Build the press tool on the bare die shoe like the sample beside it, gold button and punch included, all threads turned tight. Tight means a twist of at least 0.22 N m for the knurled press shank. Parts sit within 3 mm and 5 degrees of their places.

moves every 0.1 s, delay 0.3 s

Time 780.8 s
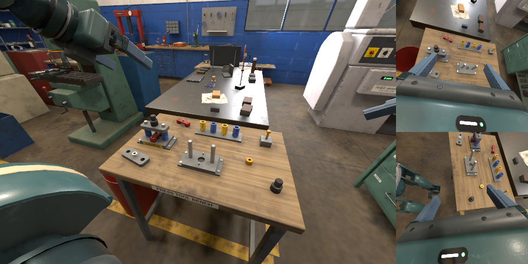C535 R576538301439568541525468591110e630552229 L462519354537561571591490461110e385529291

hold
B504503500
B514509498
B526518497
B536525496
B540528495
B538526495
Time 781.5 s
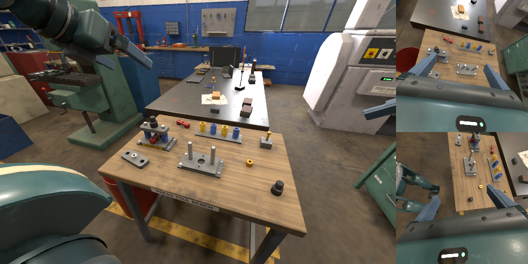C535 R576538301439568541525467591110e630553228 L462518354537560571591490461110e385529290

B530521496
B518513498
hold
hold
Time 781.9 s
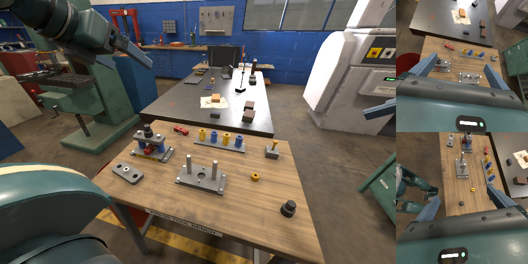C536 R576539301439568541525468591110e630552228 L462519354537561570591490461110e385529291

hold
hold
hold
hold
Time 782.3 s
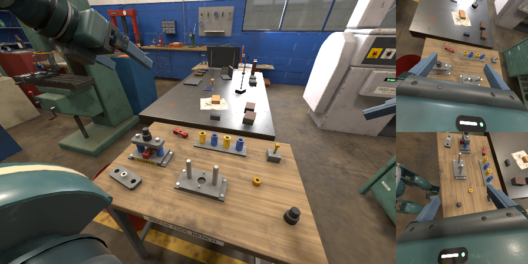C535 R576538301439568541525468591110e630552229 L462519354537560571591490461110e385529292

hold
R505503497499502500500
R511506495497505500500
R515507493494509500500
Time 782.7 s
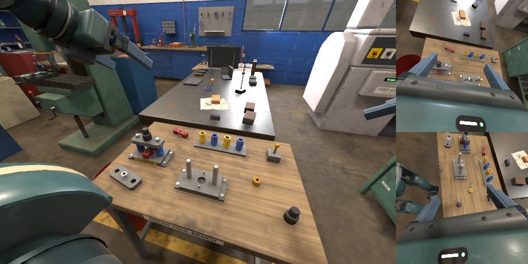C535 R576538301439568541525468591110e630552229 L462519354537561571591490461110e385529291

R516508492491513499500
R515508492490515499500
R515508493490516499500
R515508493490517500500
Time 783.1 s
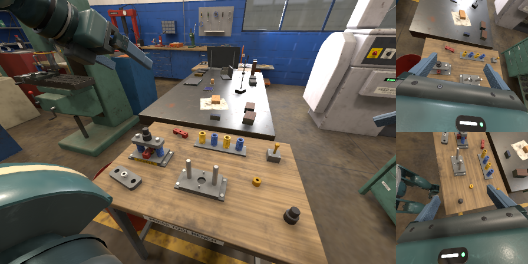C535 R582541298444572542536475590110e632552223 L462519354537561571591490461110e385529291

R515508493490517500500
R515508493491517500500
R515507493492517499500
R514507492493517499500
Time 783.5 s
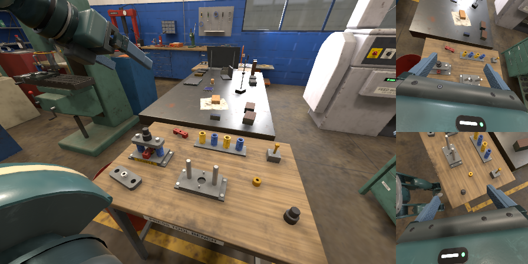C535 R588545295455578543557487581110e633550218 L462519354537561571591490461110e385529291

R514508492493517500500
R514508493493517500500
R515508493494518500500
R514508493495518500500
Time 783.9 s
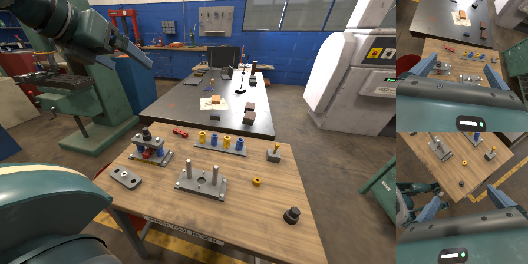C535 R594548292467583544575495566110e633548213 L462519354537561571591490461110e385529291

R514509493495518500500
R514509493495518499500
R514509493495518499500
R514509493496519500500
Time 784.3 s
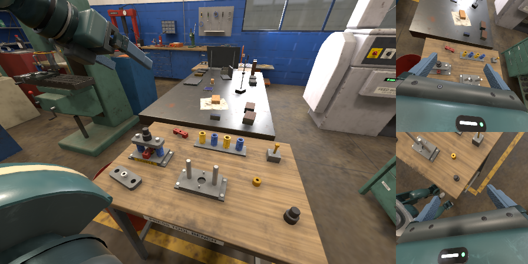C535 R600551289478587545590500544110e633547208 L462519354537561571591490461110e385529291

R514509493497519500500
R514510494498518500500
R514511494498518499500
R513512493498519499500
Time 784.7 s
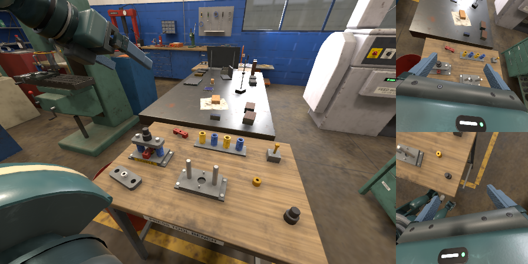C535 R606555286491590544598501518110e633546203 L462519354537561571591490461110e385529291

R513514493499518499500
R511514495500512500500
R508513496500506500500
R503508498
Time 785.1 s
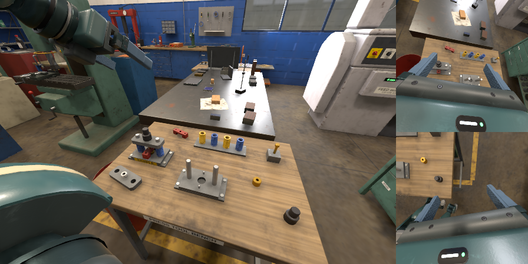C535 R611559283502591542600500495110e633546200 L462519354537561571591490461110e385529291

hold
R500501500
hold
hold
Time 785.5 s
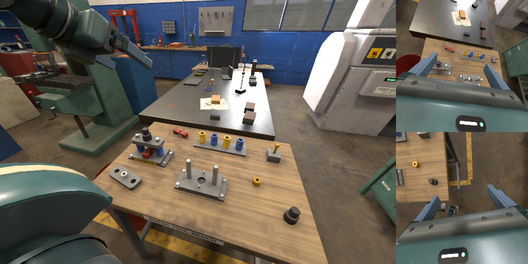C535 R613564282506591542599500486110e632547196 L462519354537561571591490461110e385529291

L501500501
L502500503501500499500
L504500507501499497500
L506500510502499496500
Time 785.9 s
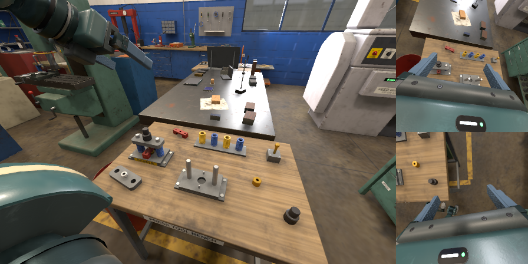C535 R613564282506591542599500487110e632547196 L462519354537561571591490461110e385529291

L508500513503499495500
L511501516504499494500
L514500518505499493500
L517501520505500492500e505510516
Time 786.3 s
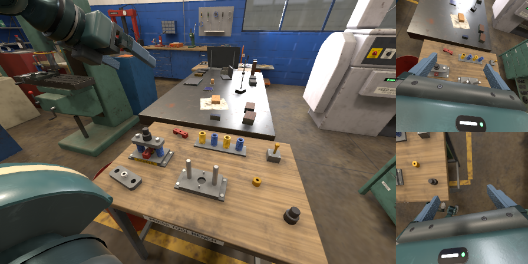C535 R613564282506591542599500487110e632547196 L464519358539557573591487462110e385530293

L520501522506500490500e506510516
L523501522507501489500e507510516
R500500500 L526501521507502489500e508512518
L531501520508504488500e510513520
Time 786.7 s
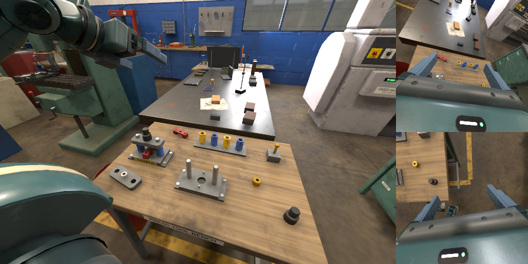C535 R613564282506591542599500487110e632547196 L471519366544546577590479461110e387533299

L535503518508505487500
L538502513508507486500
L540498509509508485500
L539490505510508483500e513515520
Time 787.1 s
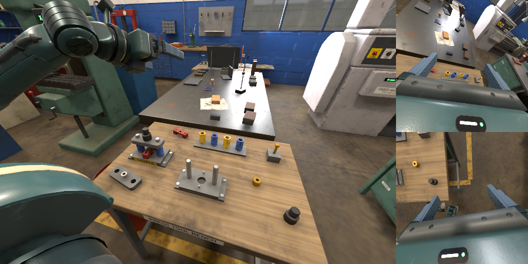C535 R613564282506591542599500487110e632547196 L483520375554529579583469454110e391539307

L536482502510509480500e514513517
L532473498510511479500e515512516
L531472493510513479500e516514516
L532473487510515480500e517514516
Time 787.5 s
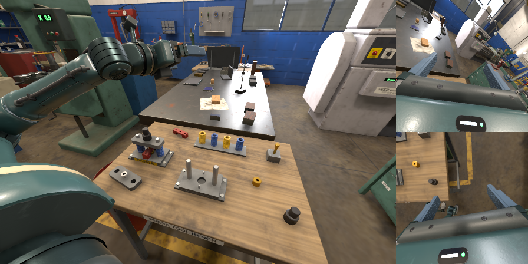C535 R613564282506591542599500487110e632547196 L498518378566508575570459442110e396544314

L533478479509518482500e517513515
L534483472509521485500e517514514
L535491466508523489500e519515514
L537499461507525493500e523515515
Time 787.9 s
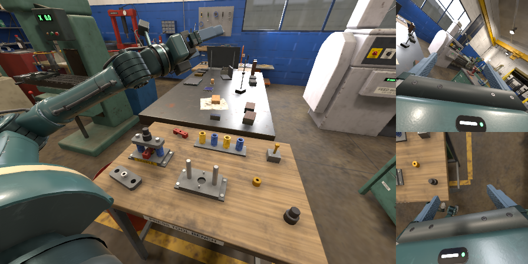C535 R613564282506591542599500487110e632547196 L513506373579474556539451422110e404551322

L537507457507527497500e523515514
L537516454506527501500e524512513
L536526453505527506500e525512512
L535535452505526511500e525513511
